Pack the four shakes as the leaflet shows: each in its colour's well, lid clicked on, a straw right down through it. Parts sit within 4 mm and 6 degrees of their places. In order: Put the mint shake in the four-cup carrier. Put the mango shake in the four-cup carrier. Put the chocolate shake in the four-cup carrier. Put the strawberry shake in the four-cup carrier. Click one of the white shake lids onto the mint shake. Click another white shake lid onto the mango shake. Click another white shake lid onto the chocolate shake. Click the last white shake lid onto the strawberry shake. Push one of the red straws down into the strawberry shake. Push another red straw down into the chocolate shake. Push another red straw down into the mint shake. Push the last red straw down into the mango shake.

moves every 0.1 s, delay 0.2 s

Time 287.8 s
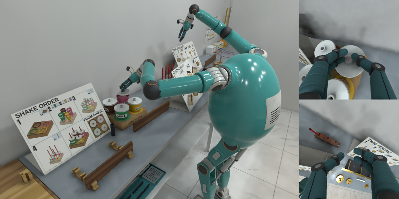C529 R557581655470590531512471595022t500479646i512519646m488519646e638568638 L453639545428569507530522593011t500514645i512489645m488483647e501604467

L500513500500500500500
L500513500
L500514500
L501515499
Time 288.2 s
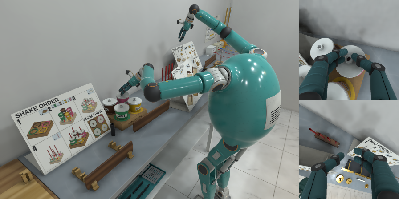C529 R558581655470590531512471595022t500479646i512519646m488519646e638568638 L452644545428569507530522593011t500514645i512489645m488483647e502606466

L501519499i500501499m500508498
L500522499t500494498i500502499m500509498
L500522498t500492497i500503499m500510498
L500521497t500492497i500504499m500512498
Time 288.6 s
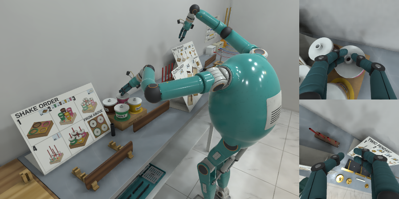C529 R558581655470590531512471595022t500479646i512519646m488519646e638568638 L452644545426566508530522593011t500513644i512489645m488481645e502608467

L500515497t500491497i500504499m500513498
L500508497t500493497i500502499m500510498
R498497499500500500500 L499502498t500498499i500499500m500504499
L499496498t500502500i500497501m500499500
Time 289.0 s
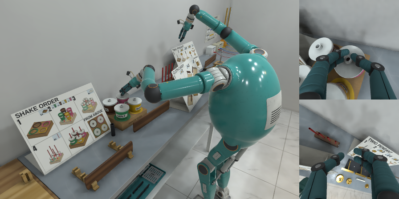C529 R558581656471590531512471595022t500479646i512519646m488519646e638568638 L452644545426567507530523593008t500512644i512493644m488480646e502608467

L500495498t500503500i500495501m500498500
L500496499t500503500i500495501m500496500
Lt500504500i500494500m500495500
Lt500507500i500491501m500497500
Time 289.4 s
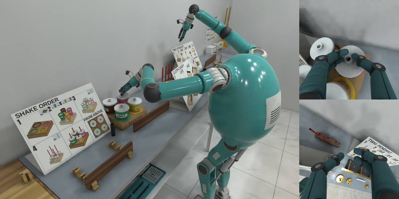C529 R558580655470590531512471595022t500479646i512519646m488519646e638568638 L452643544428569507530522593014t500515644i512489644m488479646e502607466

Lt500507501i500491502m500500501
Lm500502501
Li500496501
L500501501m500501500
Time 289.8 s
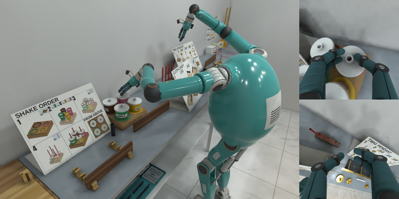C529 R558580655470590531512471595022t500479646i512519646m488519646e638568638 L452643545428569507530522593027t500522645i512480646m488477646e502606466

hold
hold
hold
L503494499
L506487500t500497500i500503500m500503500e499490500
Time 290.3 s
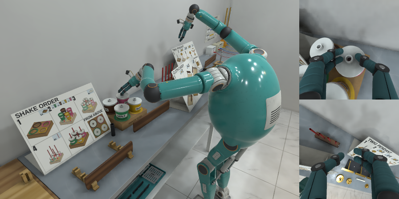C529 R558581655470590531512471595022t500479646i512519646m488519646e638568638 L452643545428569507530522593028t500523645i512478646m488478647e502607466

L511479503500501500500t500498500i500502500
L516475507499502499500i500502500
L521476514497508499500t500497499i500502499m500503499
L524483521495513498500t500492497i500506498m500506498
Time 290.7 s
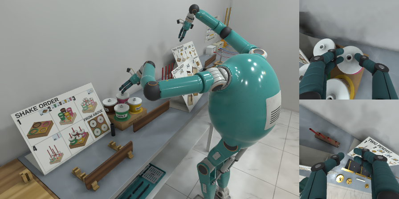C529 R558581655471590531512471595022t500479646i512519646m488519646e638568638 L456636546428569508531522592024t500521645i512480646m488480647e501603467

L525487526493516498500t500499500i500501500m500501500
L526489529493517498500t500496499i500503499m500504499
L527490530494517497500t500504502i500498501m500497501
L526490529494517497500i500498501e496499524
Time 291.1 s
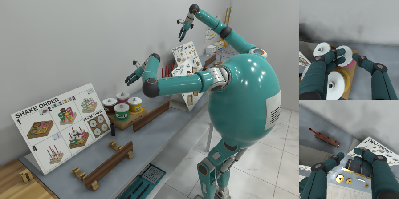C529 R558581655471590531512471595022t500479646i512519646m488519646e638568638 L466629555432572516549528583017t500517644i512483645m488483646e499603475

L526490529493517497500m500497501e496497525
L526490529494517497500
L526492529494517497500
L526491530494517498500
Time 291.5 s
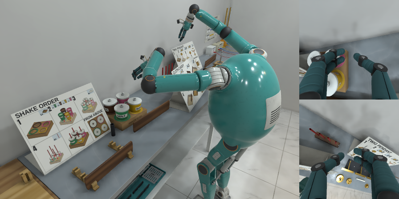C529 R558580655470590531512471595022t500479646i512519646m488519646e638568638 L478624568440576525569533565021t500520645i512481646m488481646e497602486

L527492530494517498500
L527494529493517497500
L527495530493517497500e502493530
L527495531494517498500e503485528
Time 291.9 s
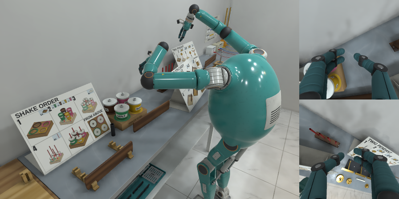C529 R558581655471590531512471595022t500479646i512519646m488519646e638568638 L489621581450581532584535542022t500520645i512481646m488481646e497602499

L526495530494517498500e504487527
L527497530494517497500e506493531
L527498530494517497500
L527498531494517497500
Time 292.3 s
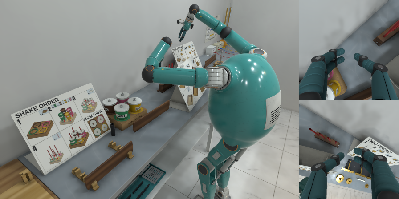C529 R558581655471590531512471595022t500479646i512519646m488519646e638568638 L501619595462586534592535516022t500520645i512481646m488481646e499597512

L527498531494517497500
L527500531494517498500
L527500530494517498500
L527501530494517497500
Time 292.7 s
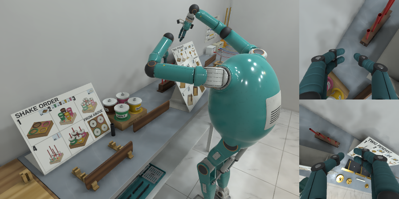C529 R558581655471590531512471595022t500479646i512519646m488519646e638568638 L513618608475591534595531489022t500520645i512481646m488481646e504596527

L525501529495516497500
L523500527495514498500
L518500521496511499500
L513500514497508499500
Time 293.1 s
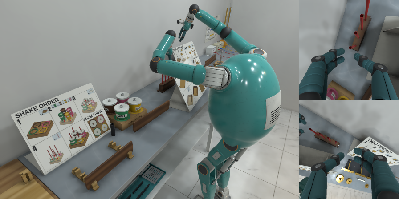C529 R558581655471590531512471595022t500479646i512519646m488519646e638568638 L524619621486594530590525464022t500520645i512481646m488481646e512594541

L508500509499505499500
L505500505500503500500
L502500503500502500500
L502500503
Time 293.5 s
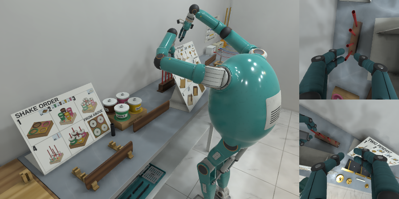C529 R558581655471590531512471595022t500479646i512519646m488519646e638568638 L529619627491596528586522453022t500520645i512481646m488481646e515593545

hold
L501500501500500500500
hold
hold
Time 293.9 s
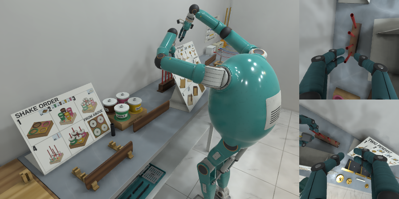C529 R558581655470590531512471595022t500479646i512519646m488519646e638568638 L530619628491596528585522452022t500520645i512481646m488481646e516593546

hold
L499503503
L499507506499501500500
L499514509
L499519511
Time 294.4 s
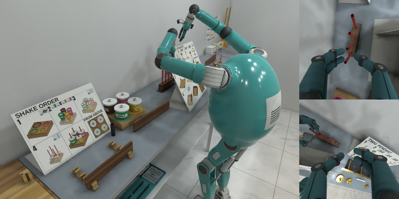C529 R558581655471590531512471595022t500479646i512519646m488519646e638568638 L530620629491596527585522451022t500520645i512481646m488481646e517593547

L499522510500500499500
L499521507e501508500
L500521503
L501520501t500496500i500503500m500504500
